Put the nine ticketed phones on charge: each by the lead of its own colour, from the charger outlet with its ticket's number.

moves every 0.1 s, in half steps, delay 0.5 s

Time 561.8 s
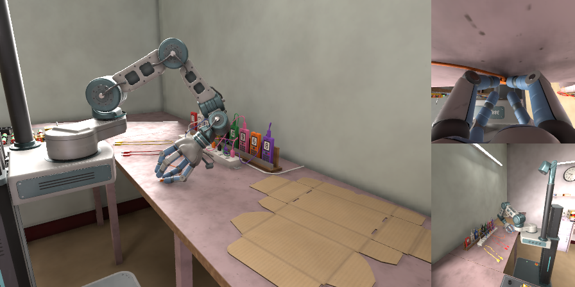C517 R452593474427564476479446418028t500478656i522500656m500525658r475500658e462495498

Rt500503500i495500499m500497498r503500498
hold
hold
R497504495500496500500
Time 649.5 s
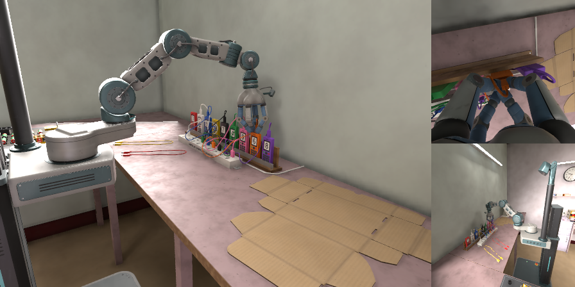C517 R533565521508599488462492408000t500487654i519500658m500497646r489500654e461487509

R501508498504500501500t500487505i501500500
Rt500486505i499500500
R502510501501500502500t500487505
Rt500487505
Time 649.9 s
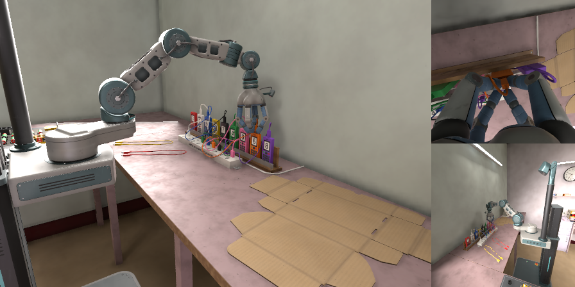C517 R533565521507599490462493408013t500484654i523500657m500517655r481500656e461486507

hold
R501512502t500487505
hold
Rt500485505i502500500m500502500r498500500
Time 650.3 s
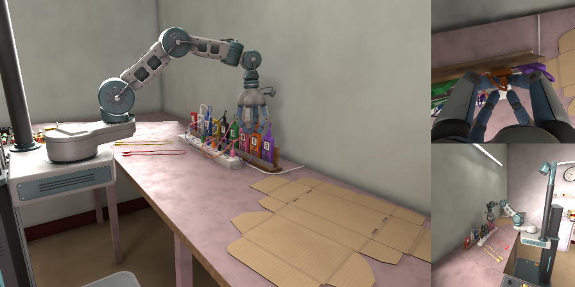C517 R533565520506600493462496407024t500479656i525500657m500523658r477500657e461486506

Rt500485505
Rt500484505m500502500
R501512502500498500500
R501512502500496500500t500485505
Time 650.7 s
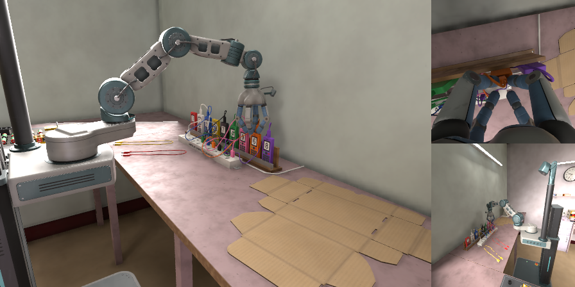C517 R533564520505600493462496408026t500478656i524500657m500523658r477500657e462486505

R503510503502494499500t500486504
R503506505505490497500
R503504503507490498500
R504496499509490498500t500503499
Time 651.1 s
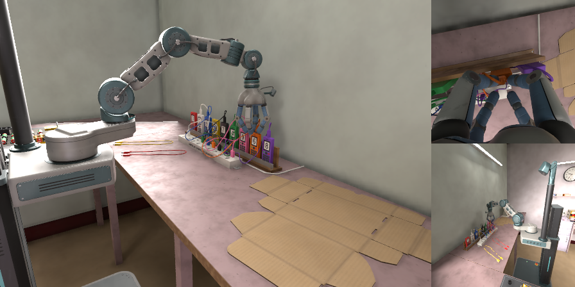C517 R533564520505600494462496408029t500476657i525500657m500525658r475500657e462486505

R504490495509490498500t500511497
R503490497507490498500t500512496
R502494501507494498500
R502496501504496499500
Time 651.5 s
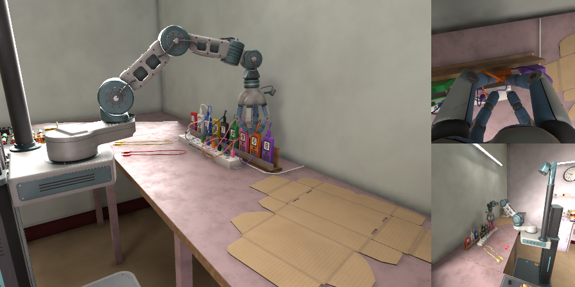C517 R533565520507600497466499406041t500465661i526500657m500525658r475500657e461485504

hold
R500500500
hold
hold
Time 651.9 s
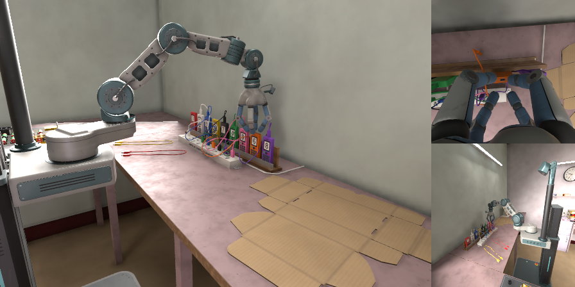C517 R534563520508600503474505404035t500471659i526500657m500525658r475500657e460483501

R500500500
hold
hold
R500498500
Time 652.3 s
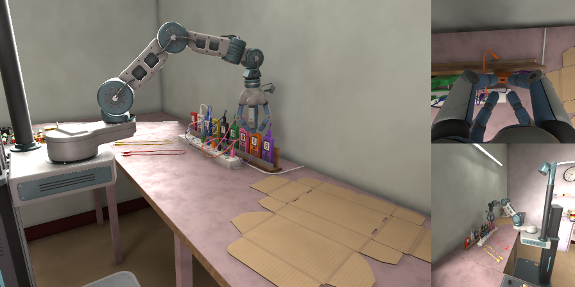C517 R534563521509599505475507403032t500474657i526500657m500525658r475500657e460482500

hold
hold
hold
R500494500i501500500m500501500r498500500
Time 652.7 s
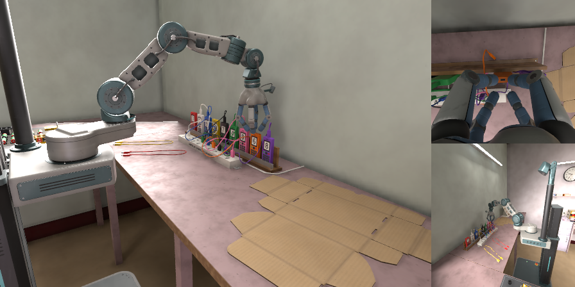C517 R534563521509599505475507403032t500474657i526500657m500525658r475500657e460482500

R498484499
R498470499
R497460497
R497456497500496500500
R497458497500492500500
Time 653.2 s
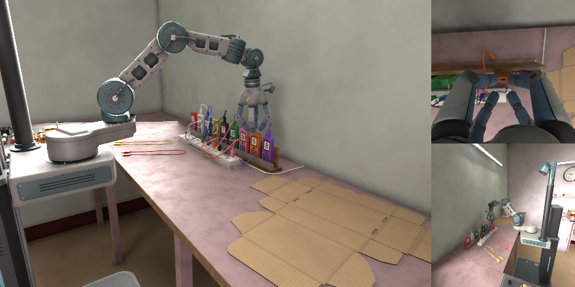C517 R534562521509599505475507403032t500474657i526500657m500525658r475500657e460482500

R498470499500484500500
R498482499499474502500
R498490499499466504500
R500496500499464502500
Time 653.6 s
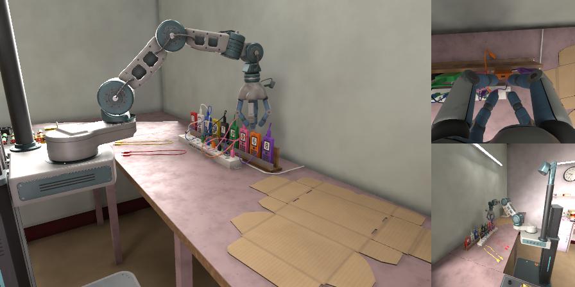C517 R534557520509599505475507403033t500474657i526500657m500526658r473500657e459481499

R498498499499462502500
R498498501498460501500
R500498500498460501500
R499498502498462501500
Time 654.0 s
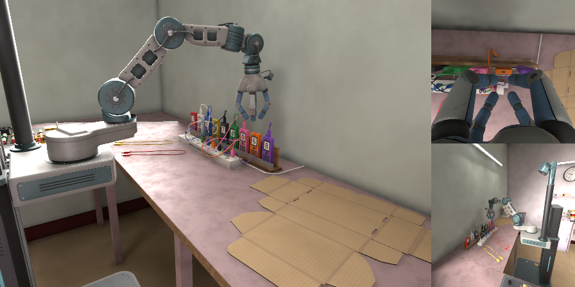C517 R533550520508600506487507401033t500474657i526500657m500526658r473500657e458479497

R500498500498462501500
R499496502498462501500
R501496502498462501500
R501498502498460501500e511514503
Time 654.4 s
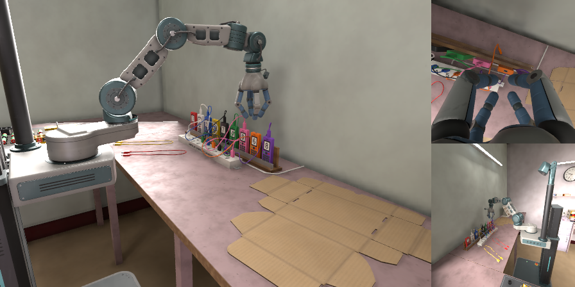C517 R533549520505600506515506401033t500474657i527500657m500526658r473500657e460480496

R499498504498460501500
R498498506498462501500
R501498504498462501500
R501498502498462499500
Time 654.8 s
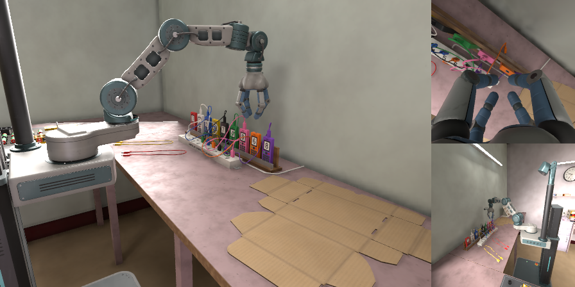C517 R533549520502600505542504409033t500474657i527500657m500526658r473500657e462481496

R500498506498462499500
R498496508498462499500
R500498506498462499500e502520513
R501498504498462499500
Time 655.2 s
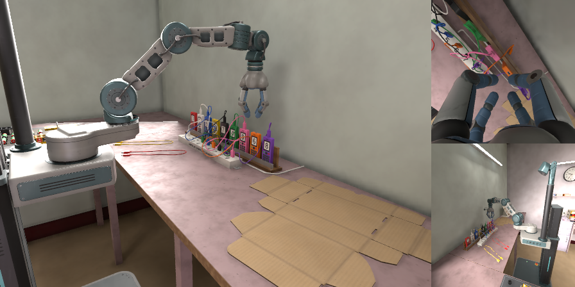C517 R532548521500600504567503426033t500474657i527500657m500526658r473500657e464483497

R498496508496462499500
R500496506496466499500
R498498506498474499500
R501500502500484500500
